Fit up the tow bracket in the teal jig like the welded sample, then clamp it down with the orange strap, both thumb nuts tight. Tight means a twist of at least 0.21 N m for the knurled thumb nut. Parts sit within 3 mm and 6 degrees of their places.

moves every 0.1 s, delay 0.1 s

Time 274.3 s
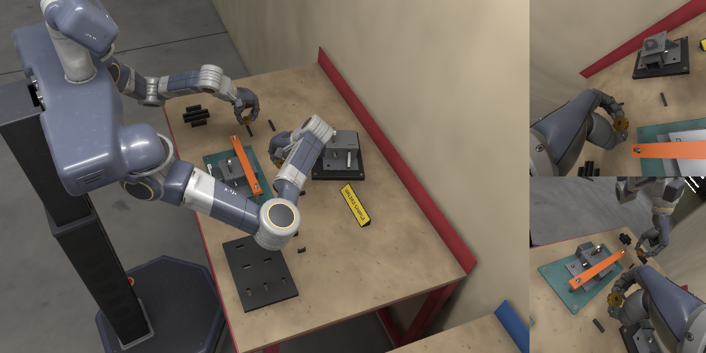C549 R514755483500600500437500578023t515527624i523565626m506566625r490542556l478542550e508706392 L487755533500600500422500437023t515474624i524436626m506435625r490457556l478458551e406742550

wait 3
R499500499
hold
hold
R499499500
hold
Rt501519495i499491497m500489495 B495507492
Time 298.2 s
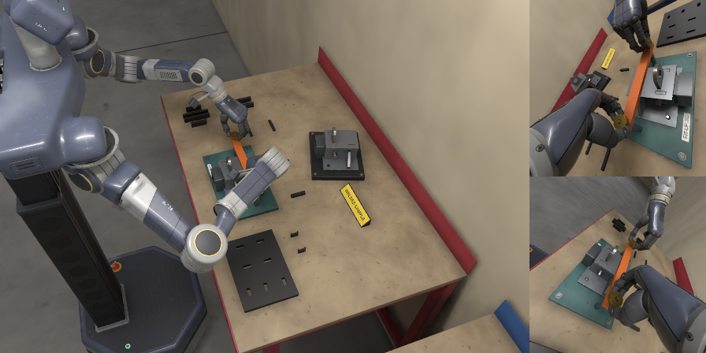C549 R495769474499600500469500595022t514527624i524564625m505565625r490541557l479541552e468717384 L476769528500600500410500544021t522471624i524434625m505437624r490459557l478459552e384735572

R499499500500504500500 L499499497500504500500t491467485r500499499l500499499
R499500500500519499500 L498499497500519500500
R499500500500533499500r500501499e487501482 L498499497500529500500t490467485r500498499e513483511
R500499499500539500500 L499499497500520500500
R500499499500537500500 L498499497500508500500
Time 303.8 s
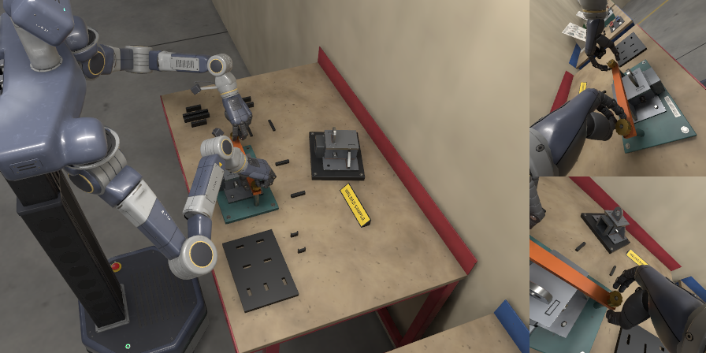C549 R495769473499600499590501544042t515518624i524575625m507576625r490540566l478540558e459732388 L477768526502600499451502587000t502446616i526445625m501442626r490457556l478458551e394728576

R498498501501452500500
R498498501501456500500
R499498501501459500500
R500498501501460500500
R500498502501461500500
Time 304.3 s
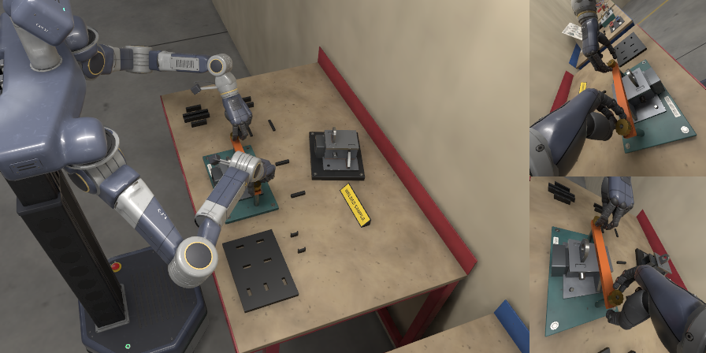C549 R495770473500600499526501597042t515518624i524575625m507576625r490540566l478540559e463716375 L477768526502600499451502587000t502445616i526445625m501442626r490457556l478458551e394728576

R498498502501460500500
R498498502501455500500
R498499502500450500500
R498499502500448500500e526490544
R498498502500453500500t500504500i500495500m500495500
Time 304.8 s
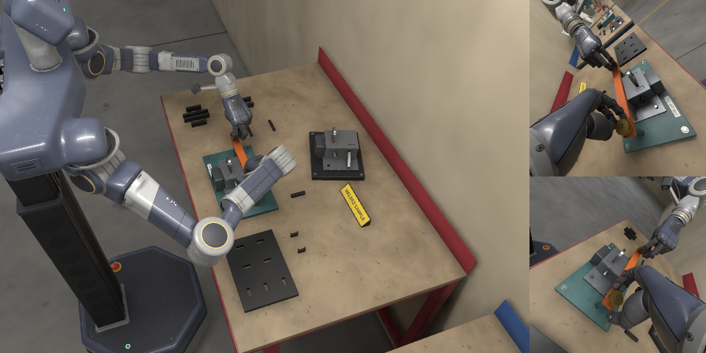C549 R495769473500600500435500576042t515518624i524575625m507576625r490540566l478540559e474713392 L477768526502600499451502587000t502445616i526445625m501442626r490457556l478458551e394728576

R498498502500473500500
R498499501500492500500t500504500i500495500m500494500
Rt500504500i500495500m500494500
Ri500495500m500495500
Rt500504500i500495500m500497500
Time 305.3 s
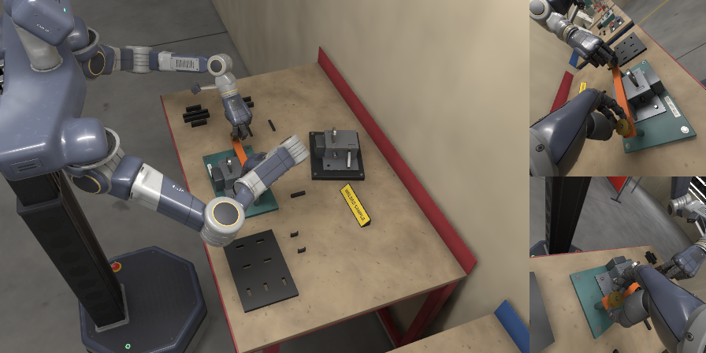C549 R495769473499600500419499558030t515523624i524568625m507568626r490540566l478540559e477711399 L477768526502600499451502587000t502445616i526445625m501442626r490457556l478458551e394728576

Rt500504500i499500500m500500499
Rt500504500i500501500
Rt501506499i499495499m499495498
Rt502518495i499487497m499487496r500500497l501500498
Rt503530488i498481494m499482493
Rt503532487i497482494m499482493r500500497l501501497
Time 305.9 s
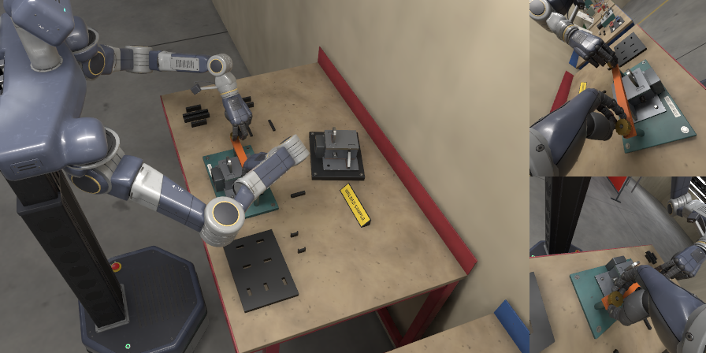C549 R495769473499600500419499558023t515527624i524565625m506566625r490540564l479540558e477711399 L477768526502600499451502587000t502445616i526445625m501442626r490457556l478458551e394728576

R499499501500504500500t503533487i497482494m499482493r500500497
R499499501500519499500t503532487l500500498e493503483
R499499502500534499500r500500497l500500498
R499499502500540499500m500481492r500500497l500500498e483507467
R499499502500538500500
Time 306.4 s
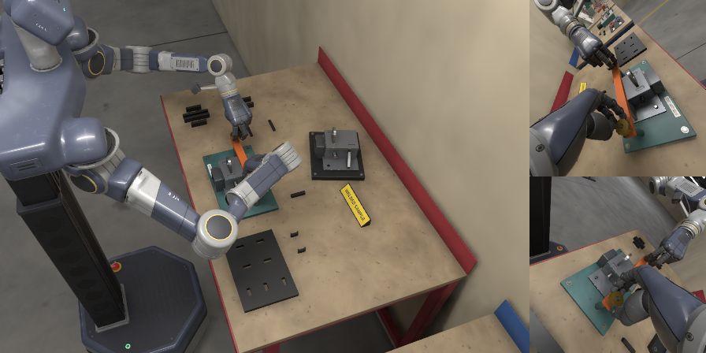C549 R495769473499600500443500582021t510529623i525563625m505566625r490540560l479540555e473713391 L477768526502600499451502587000t502445616i526445625m501442626r490457556l478458551e394728576

R500499502500523500500t512531487m500480492r500501497l500501498
R501498502500508499500t516531487l500501498
hold
Rt519532487m500480491r500501499l500501498
R501499502500505499500
